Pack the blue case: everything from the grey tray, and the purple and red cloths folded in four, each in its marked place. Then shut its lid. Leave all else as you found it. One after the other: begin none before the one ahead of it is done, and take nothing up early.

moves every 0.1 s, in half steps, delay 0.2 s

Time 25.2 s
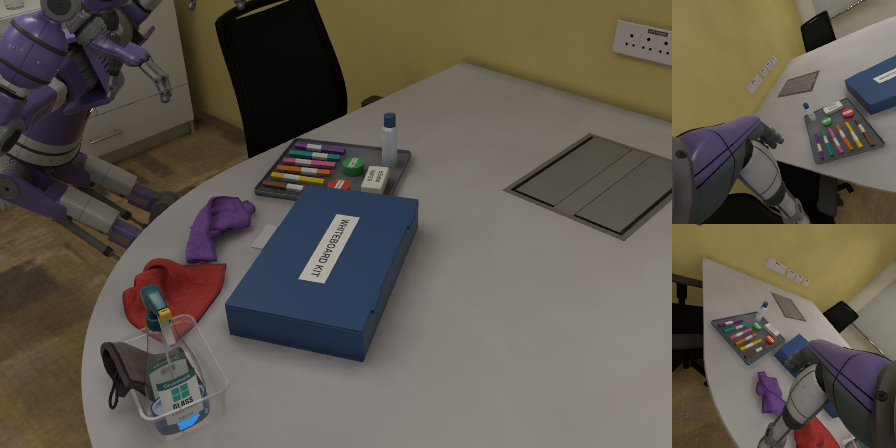C534 R391640580500600500600500497096t515488623i521606624m504606625r487607622e321646559 L422620663500600500400500502096t515512623i521394624m504394625r487393622e400600734

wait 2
R500502500 L500502500
Re488492502 Le503494503
Re480484503 Le504490505
Re475480504 Le502486506
Re475480504 Le502486506
Re474478506 Le503484507
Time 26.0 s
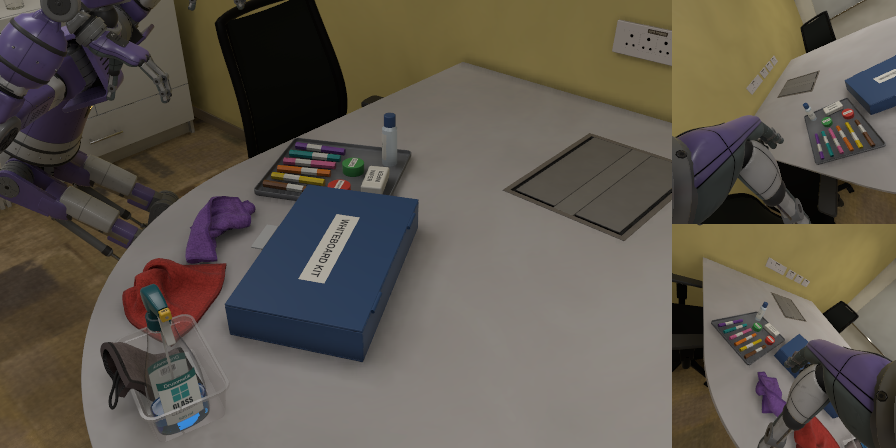C534 R391640580500600500600500497096t515488623i521606624m504606625r487607622e319645559 L422620663500600500400500502096t515512623i521394624m504394625r487393622e401599734

Re472474507 Le505482506
R500502500e469472507 Le503480507
Re472470507 Le503480507
Re474472506 L500502500e503480507
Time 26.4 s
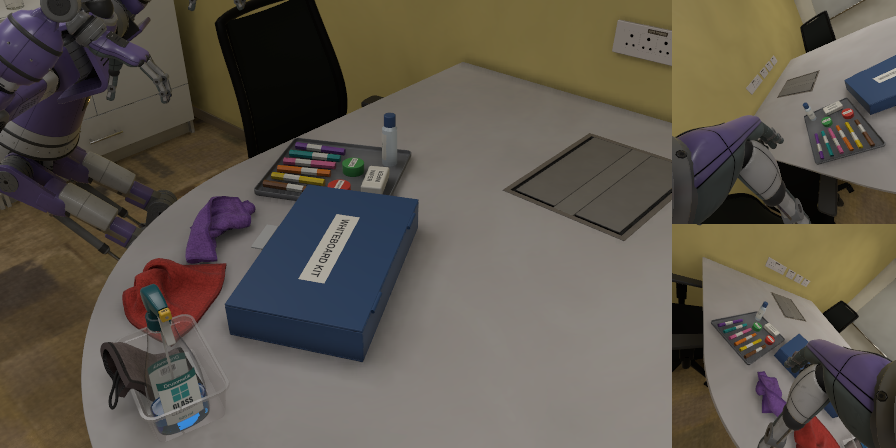C534 R391640580500600500600500497096t515488623i521606624m504606625r487607622e314640560 L422620663500600500400500502096t515512623i521394624m504394625r487393622e401595735

Re477472506 Le505480506
Re475470507 Le505478506
Re475464507 Le502474506
Re475466507 Le502476506
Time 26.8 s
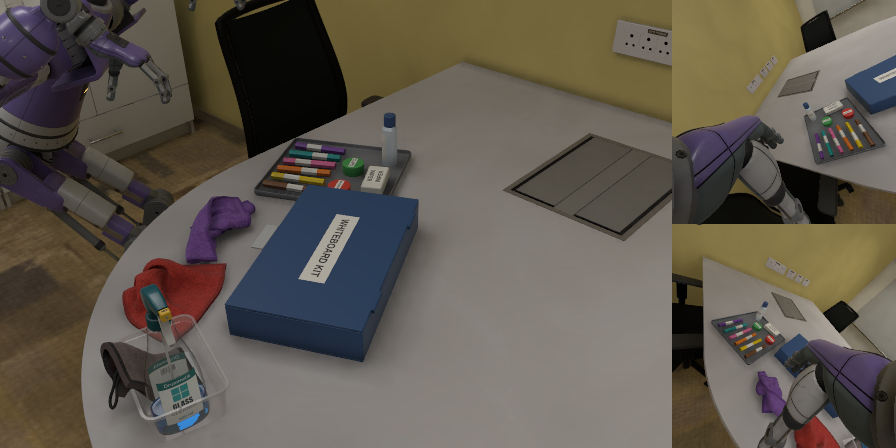C534 R391640580500600500600500497096t515488623i521606624m504606625r487607622e308634562 L422621663500600500400500502096t515512623i521394624m504394625r487393622e402591737

Re479468506 Le504478505
Re479466506 Le504476505
Re479462506 Le501474504
R500500500e484466505 L500500500e501478504
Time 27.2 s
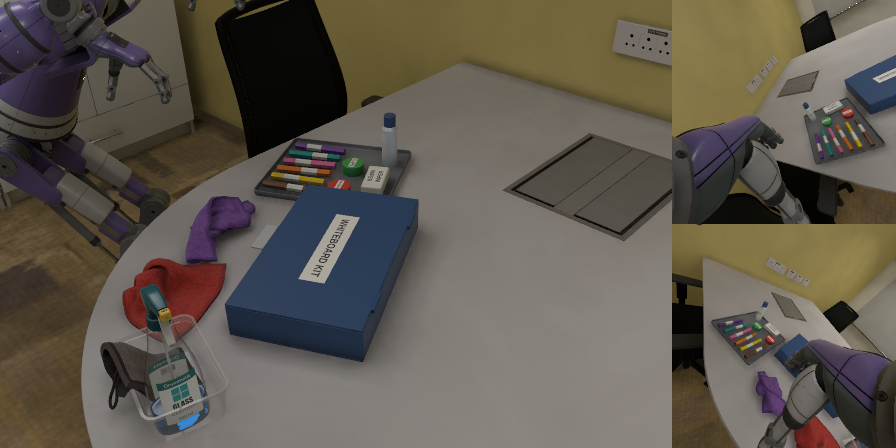C534 R391641580500600500600500497096t515488623i521606624m504606625r487607622e303627563 L422620663500600500400500502096t515512623i521394624m504394625r487393622e403586738

Re488474504 Le501482502
R500498500e490480503 L500498500e501484502
Re491484502 Le500488500
R500498500 L500498500
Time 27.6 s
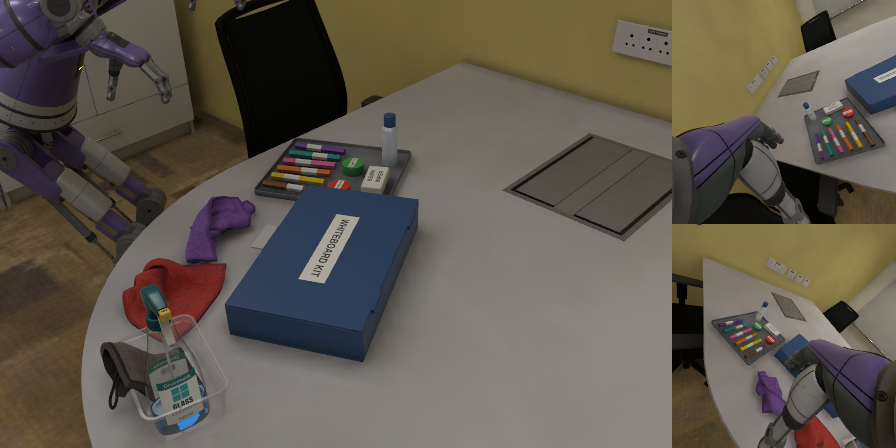C534 R391640580500600500600500497096t515488623i521606624m504606625r487607622e300620564 L422620663500600500400500502096t515512623i521394624m504394625r487393622e403581739

Re497494500 Le500494500
hold
hold
hold
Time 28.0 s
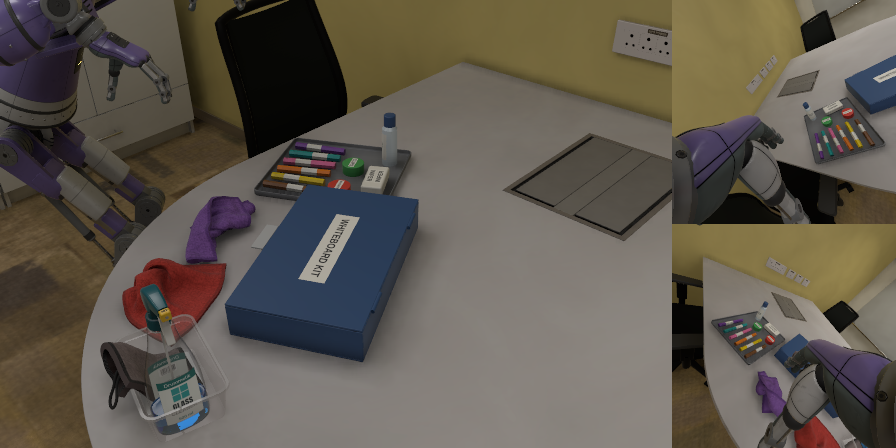C534 R391640580500600500600500497096t515488623i521606624m504606625r487607622e299618564 L422620663500600500400500502096t515512623i521394624m504394625r487393622e403580739

hold
hold
B501499499
B503496498
B507491496
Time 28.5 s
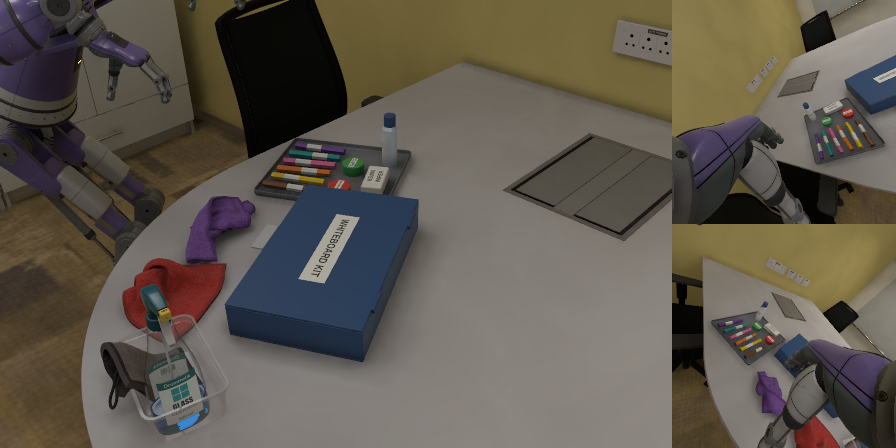C534 R391640580500600500600500497096t515488623i521606624m504606625r487607622e299617564 L422620663500600500400500502096t515512623i521394624m504394625r487393622e403579739

B510487493
B514483490
B517479489
B519475487
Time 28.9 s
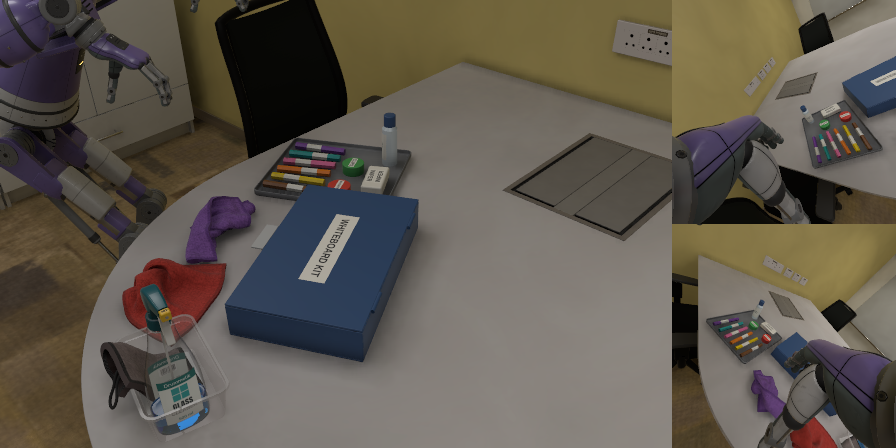C534 R393640575500600500600500496096t515488623i521606624m504606625r487607622e300617561 L425620657500600500400500504096t515512623i521394624m504394625r487393622e406579735

B521472485
B524469483
B526466482
B527465482
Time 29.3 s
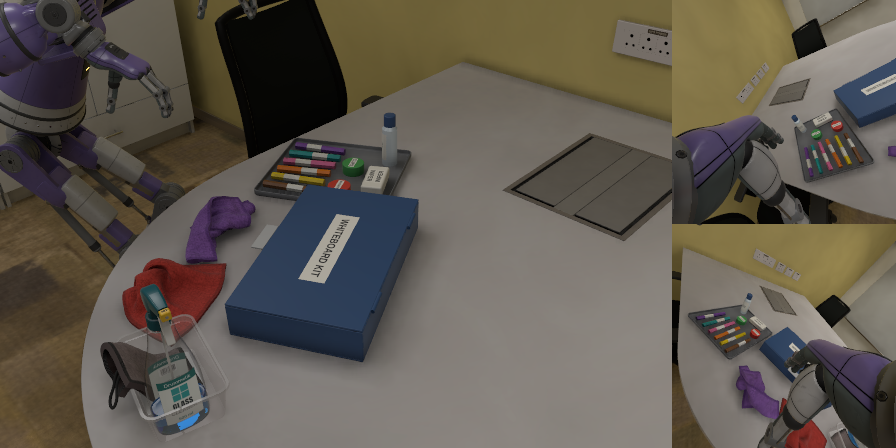C534 R396640561500600500600500492096t515488623i521606624m504606625r487607622e302617552 L431620642500600500400500508096t515512623i521394624m504394625r487393622e415579721

B529462480
B530461479
B530460479
B531460479
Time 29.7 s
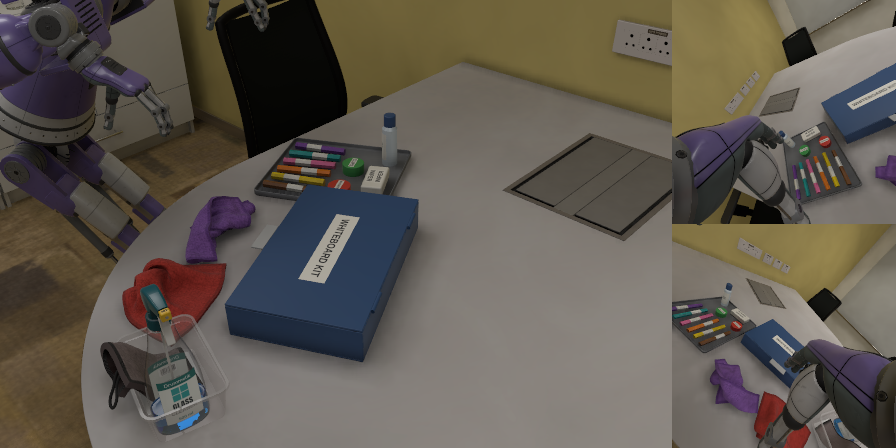C534 R400640541500600500599500486096t515488623i521606624m504606625r487607622e306617537 L440620620500600500401500513096t515512623i521394624m504394625r487393622e428579700

B531460479
B530461479
B530461479
B529462480
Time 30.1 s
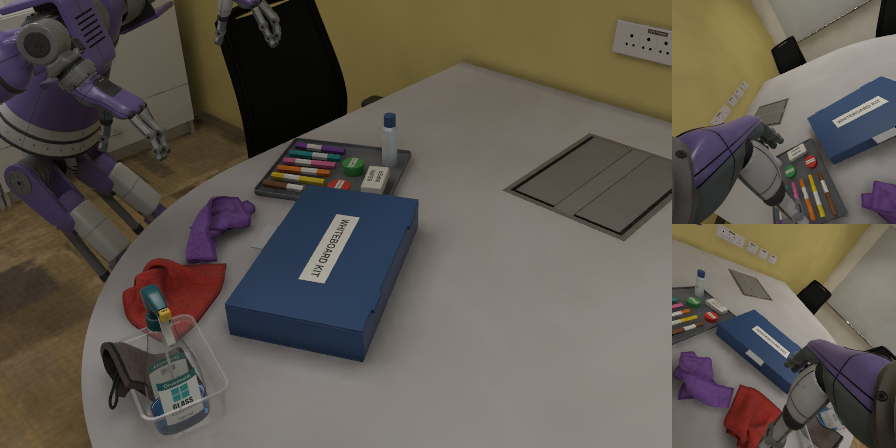C534 R403640518500600500598500480096t515488623i521606624m504606625r487607622e309617521 L448620594500600500402500520096t515512623i521394624m504394625r487393622e441579676

B528464481
B526466482
B524469483
B522472485
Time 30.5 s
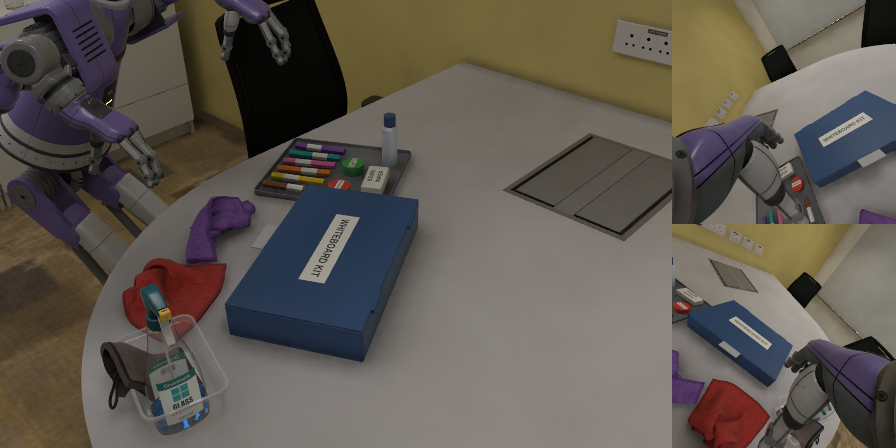C534 R405640497500600500597500475096t515488623i521606624m504606625r487607622e311617505 L454620570500600500403500525096t515512623i521394624m504394625r487393622e452579652

B519476487
B516479489
B514482490
B511486493
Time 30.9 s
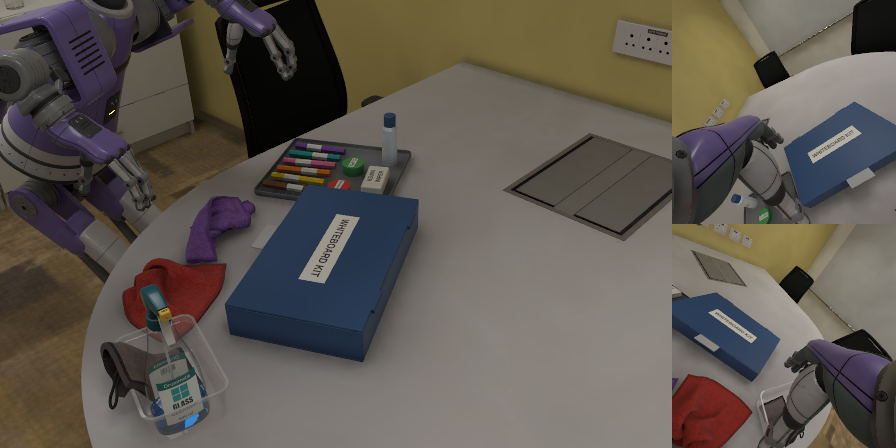C534 R406640482500600500596500470096t515488623i521606624m504606625r487607622e312617493 L458620553500600500404500529096t515512623i521394624m504394625r487393622e459579633

B507491495
B503496498
hold
hold
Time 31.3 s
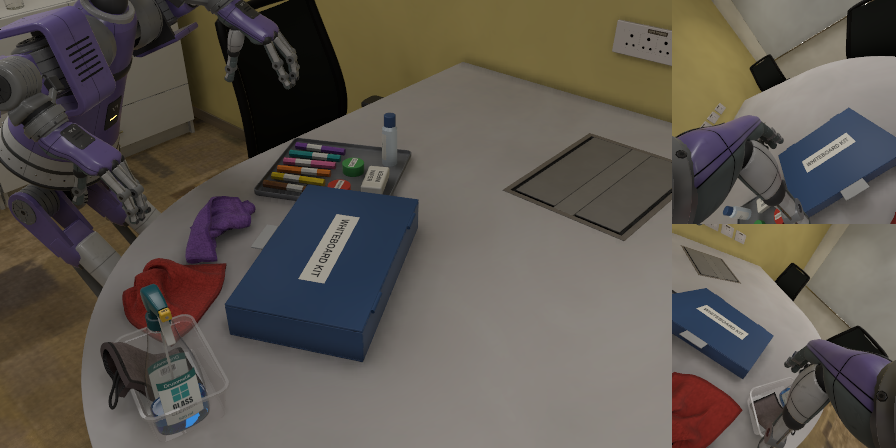C534 R405640474500600500595500469096t515488623i521606624m504606625r487607622e312617487 L459620545500600500405500531096t515512623i521394624m504394625r487393622e462579624

hold
hold
R508518501500500497500r500499500 L505504509500502500500
R515538503498500494500t500507502i500496501m500498500r500496500 L509510521
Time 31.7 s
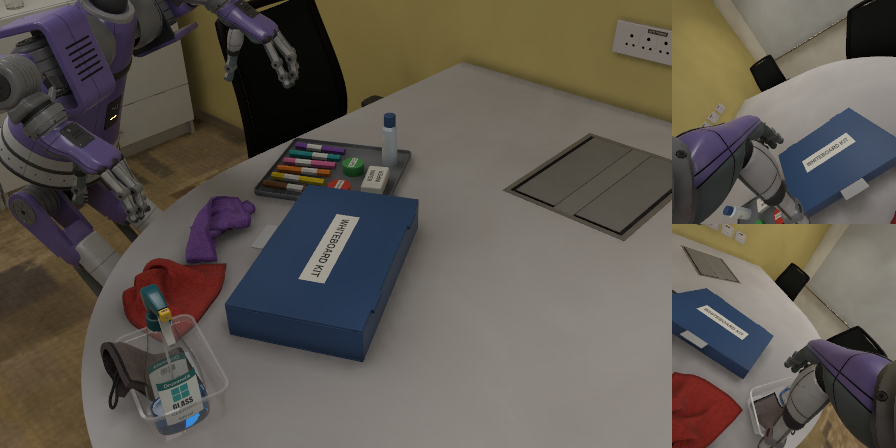C534 R405640475500600500595500469096t515488623i521606624m504606625r487607622e312617487 L459620545500600500405500531096t515512623i521394624m504394625r487393622e462579624

R525562506495500491500t500502501i500498501r500498500e496524508 L515516534500504500500
R532578505496500488500t500505501i500497501m500498500r500494500 L519520543500506500500
R535584505496500485500t500518503i500490502m500492500 L522522547500506500500
R536584507496500485500t500505500i500494500m500495500 L523520548500506500500
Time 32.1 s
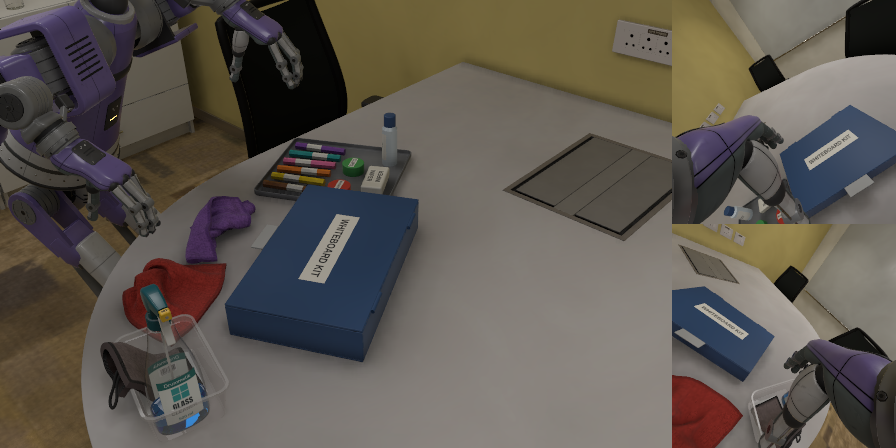C534 R409650475505600498595495469096t515491624i521603625m504605625r488604622e311619487 L461623550500600500406500533096t515512623i521394624m504394625r487393622e464581628

R536576512495500484500m500495500r500496500 L520522548500506500500
R535570521493500482500i500500499m500495500r500495500 L520522548500506500500
R533558532492500481500i500496500r500495500 L520522548500508500500
R533548541492500481500t500501499i500495500m500495500r500495500 L522522547501508502500
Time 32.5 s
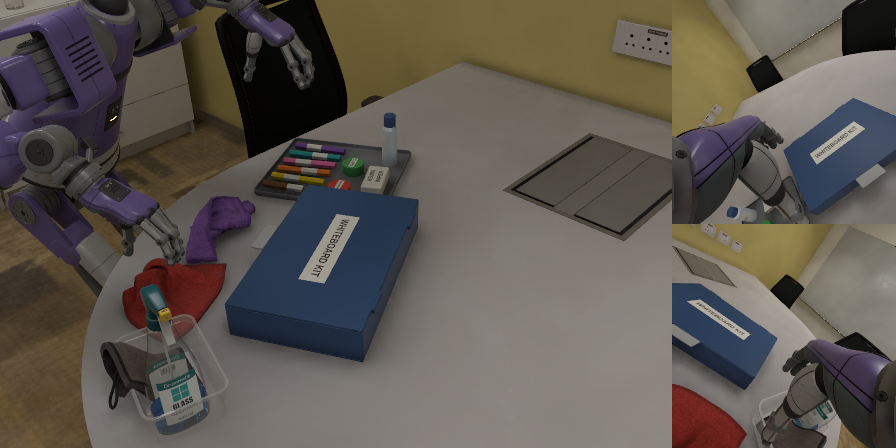C534 R417667477515599495594484469084t515499626i521596625m504599625r488598622e312622488 L465627560500600500407500538096t515512623i521394624m504394625r487393622e466586640

R533540548492500478500t500504500i500495500m500495500r500495500 L523522548500506500500
R533536553491500476500t500505500i500496500m500495500r500495500 L523522548500506500500
R531534555491500476500t500505500i500495500m500495500r500495500 L520522548500506500500e490518562
R531532555491500476500t500506500i500495500m500495500r500495500 L520522548500506500500
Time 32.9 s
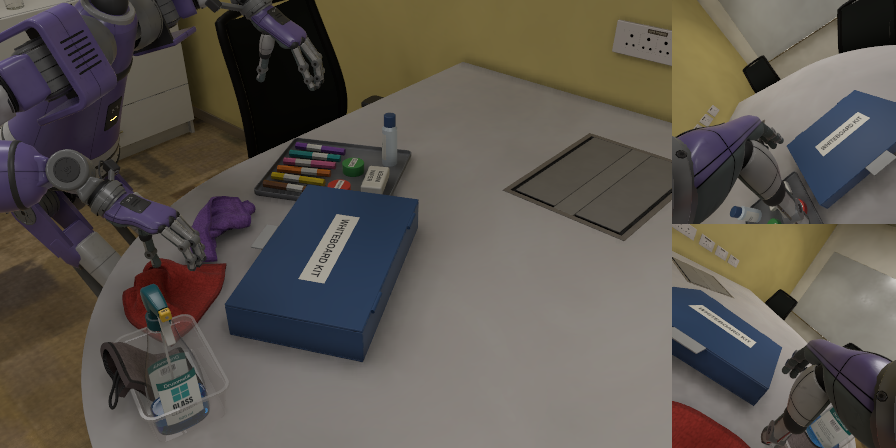C534 R425676486530595490590468470077t515500625i521591625m504592625r488591622e314629487 L470632570500600500409500542096t515512623i521394624m504394625r487393622e467591653

R532534559492498473500i500496500m500495500r500495500 L520522548502506499500
R534536568492498473500t500507500i500495500m500495500r500495500 L522524549503506500500
R533534573493500475500t500504500i500495500m500495500r500495500 L522520547500506500500
R533534579492500473500t500504500i500495500m500495500r500495500 L522520547500506500500
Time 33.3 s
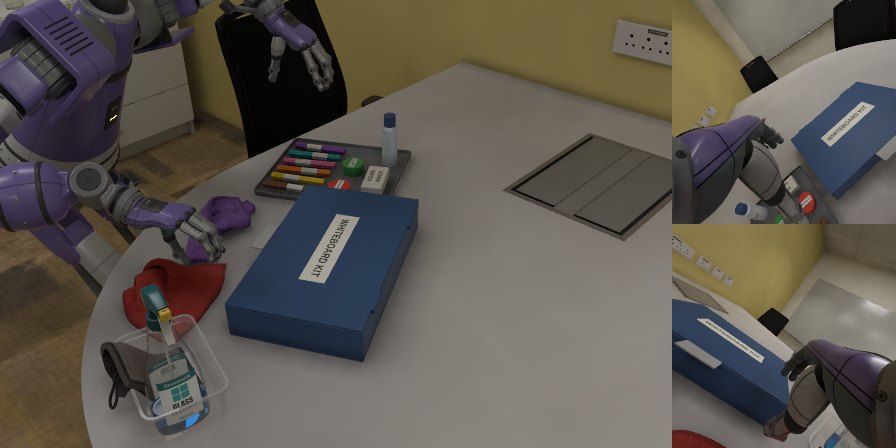C534 R432683498547587484583450473065t515506624i521585625m504586625r488585622e315647494 L474637580500600500411500547096t515512623i521394624m504394625r487393622e464595666

R532532585492498473500t500504500i500495500m500495500r500496500 L522522549500506500500
R530530586490498475500t500504500i500495500m500495500r500495500 L520522548500506500500
R530530586493500475500t500504500i500496500m500495500 L522522547500508500500
R529528582494500477500t500504500 L519520543500506500500
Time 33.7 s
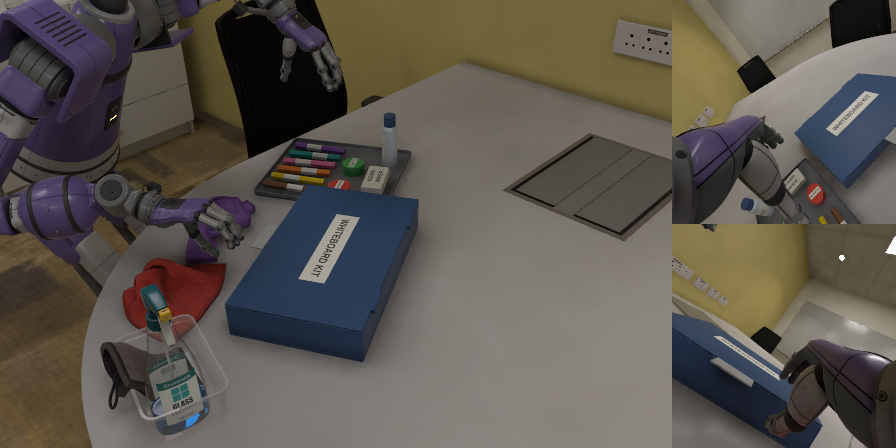C534 R440689515562575480572434477053t515511624i521579625m504580625r488580622e317669519 L479641591500600500414500550096t515512623i521394624m504394625r487393622e459601677

R518518555496500485500t500504500e518516609 L514512530500504500500
Rt500504500i500497500m500499500e504502515
Rt500512498i500493499m500496499e495498458 L500500497
Rt500502500i501500500m499500500e495496440
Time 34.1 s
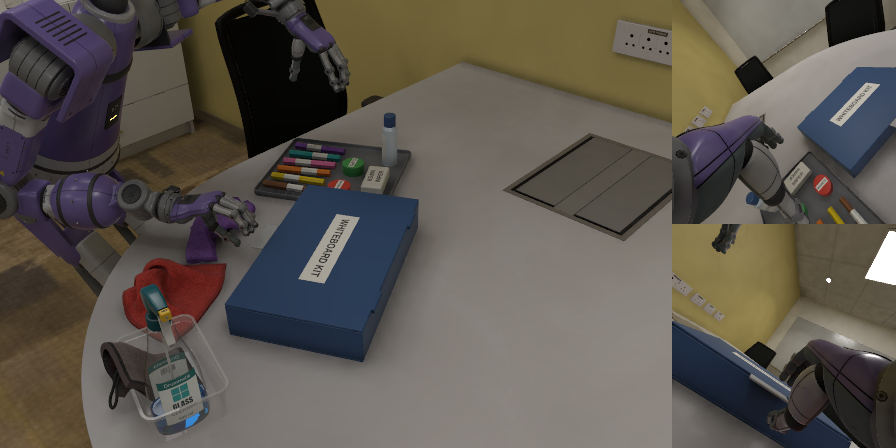C534 R445693528572565476562424480045t515516624i521576625m504576625r488577622e321678551 L482644598500600500416500554096t515512623i521394624m504394625r487393622e454605686

R500500500i500502500m500501500e498494430
Re503494423
R503504507497500497500t500499500i500501500m501500500r500498500e505498455 L502504506
R510508522497500493500m500499500e508508514 L506506513500502500500
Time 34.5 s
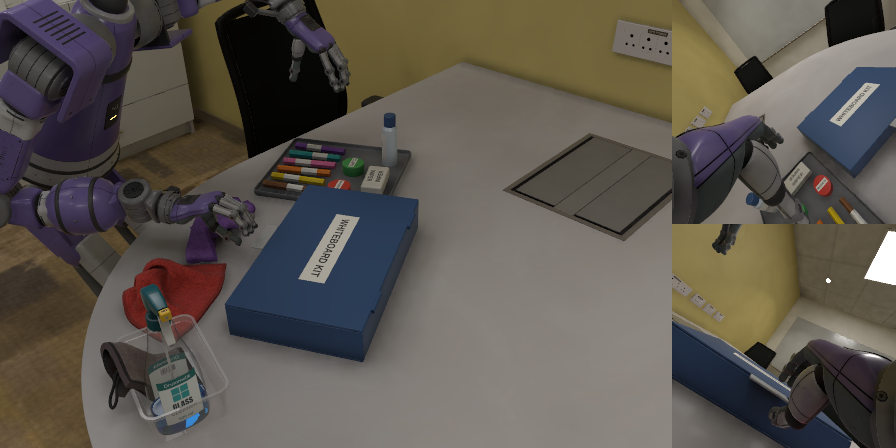C534 R445693528572566477562424479040t515520624i521574625m504575625r488577622e320677540 L482644598500600500416500554096t515512623i521394624m504394625r487393622e454604686

R511510530498500491500i500499500 L508506517
L504504512
R501502504499500498500
hold
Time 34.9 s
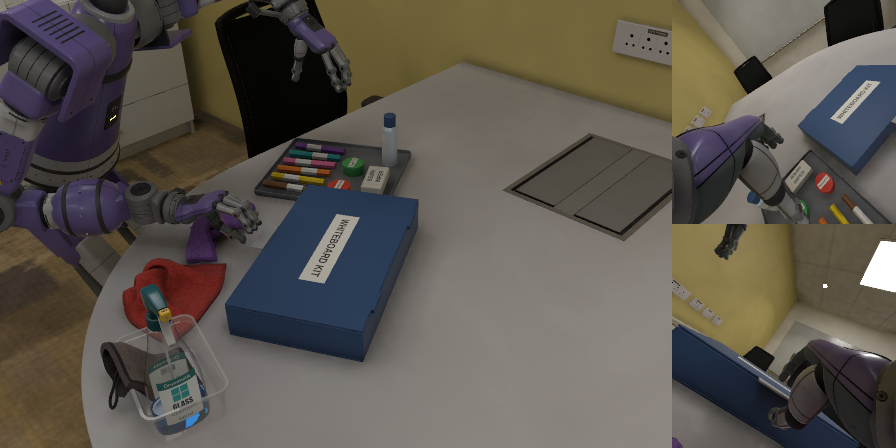C534 R447694532575562476559421481040t515519624i521575625m504574625r488575622e322678539 L483645600500600500416500554096t515512623i521394624m504394625r487393622e452605688

hold
hold
R506500498
R513500494r500499500
R524502491t500505500i500497500m500499500
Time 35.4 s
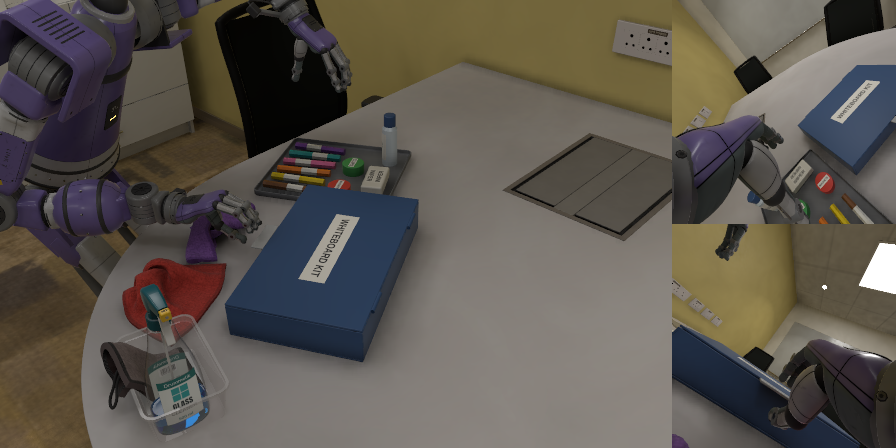C534 R447694532575561475558421481040t515519624i521574625m504574625r488575622e322678540 L483645600500600500416500555096t515512623i521394624m504394625r487393622e452605689

R531502491t500502500i500499500m500498500r500499500
R532500489t500507499i500496499
R532500489t500499500i500500501r500499500
R527502492i500501500
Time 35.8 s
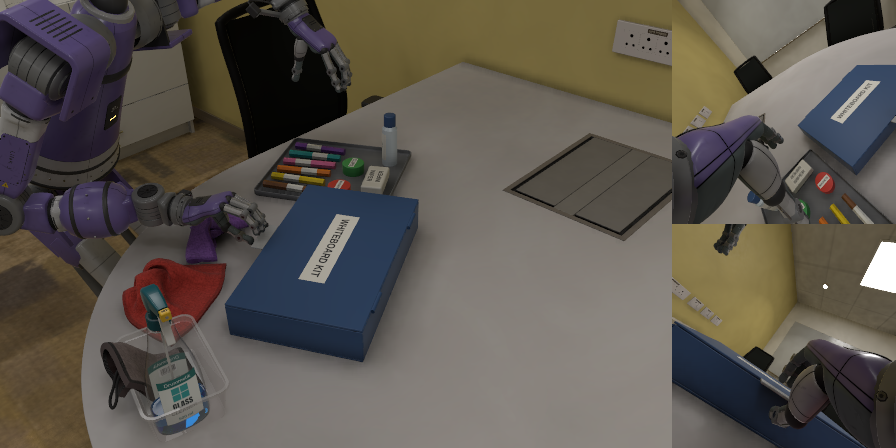C534 R451695531575561475558421481036t515522624i521572625m504573625r488574622e326680539 L483645600500600500416500555096t515512623i521394624m504394625r487393622e452605689

R518502493t500500501i500499500m500498500r500497500
R512502496t500503500i500497499m500499500r500496500
Rt501516496i500490498m500496499
R503502500t500501500i500500501m500499500
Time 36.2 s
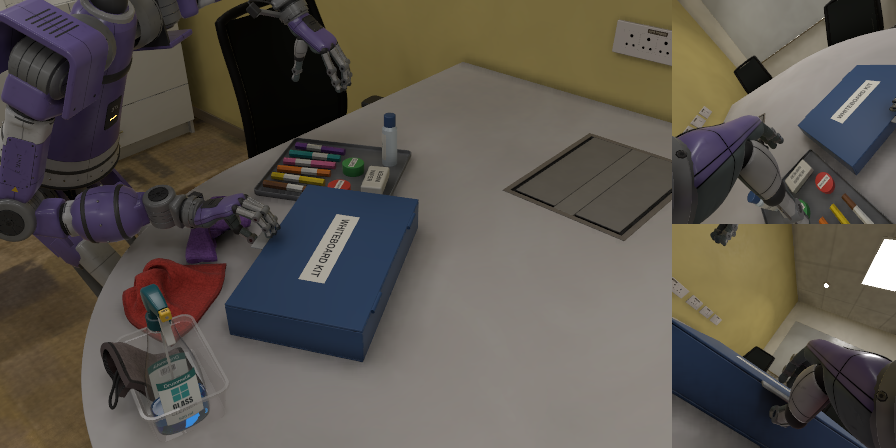C534 R456695529575562475558421481035t515522624i521572625m504572625r488573622e331683538 L483645600500600500416500555096t515512623i521394624m504394625r487393622e452605689

Rt501513497i500494499m500496499
Rt499495502i500502501m500499501r500498500
Rt499499501i500497500m500496500r500496500
Rt499493502m500497501
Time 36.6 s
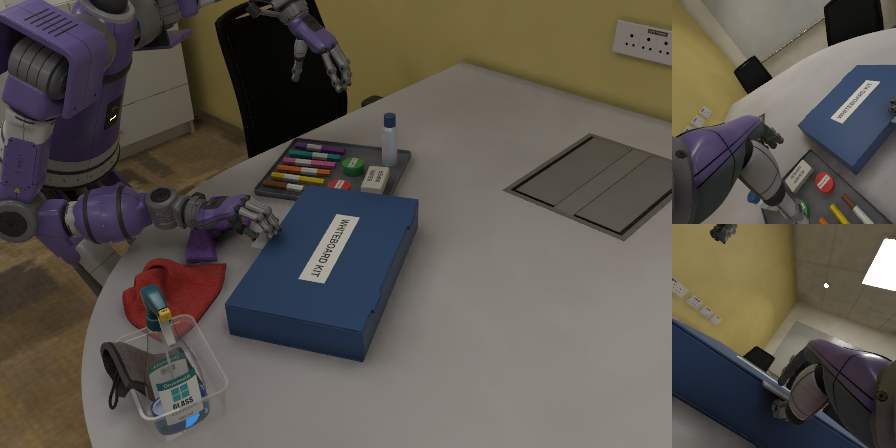C534 R457695529575561475558421481023t516530623i521567625m504569625r488569622e332683537 L483645600500600500416500555096t515512623i521394624m504394625r487393622e452605689

Rt501508498i500496499m500498499
Rt502522493i499489497m500495498
Rt500503499i500499500m500499500
Rt501507498i500496499m500497500r500495500
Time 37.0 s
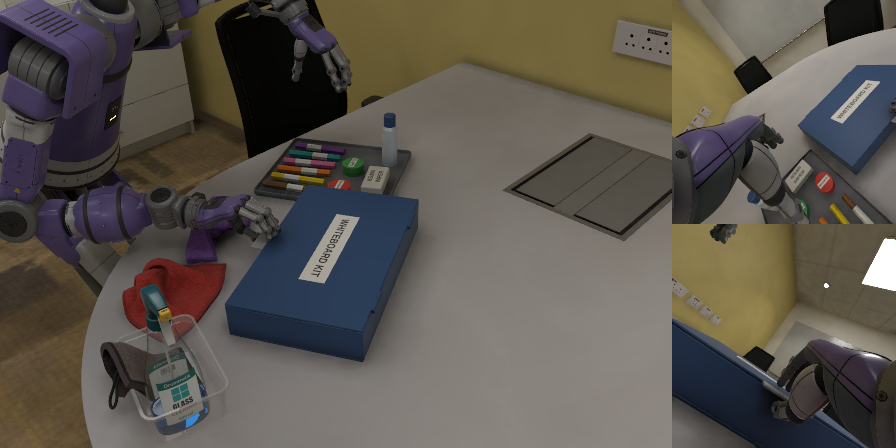C534 R457695529575561475558421481021t515529624i521564625m504566625r488565622e332683537 L483645600500600500416500555096t515512623i521394624m504394625r487393622e452605689

Rt500504499i500499500m500499500
Rr500495500
Rt500503499
Rt500501500i500501501m500501501
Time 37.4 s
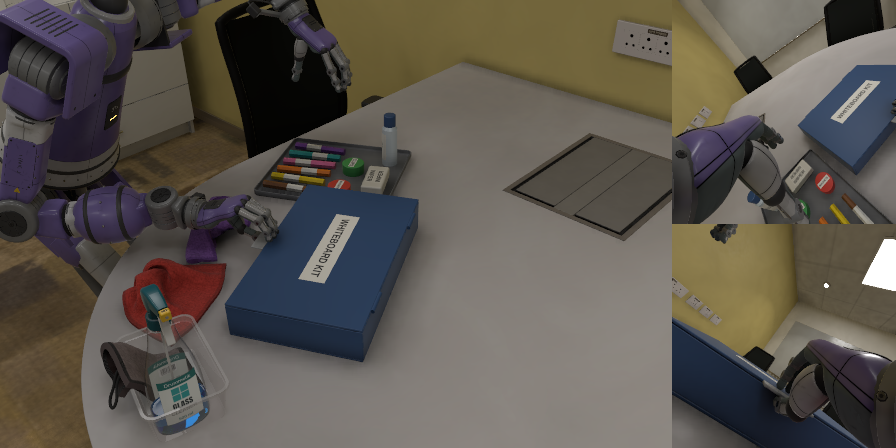C534 R457695529575561475558421481010t516535623i521559624m504563624r488562622e332683538 L483645600500600500416500555096t515512623i521394624m504394625r487393622e452605689

Rt500499501i500502501
Rt500499501
R500498500t500499500i500502500m500501500
R500494500t500496500i500503500m500501500r500505500
R500492500
R500494500t500497501
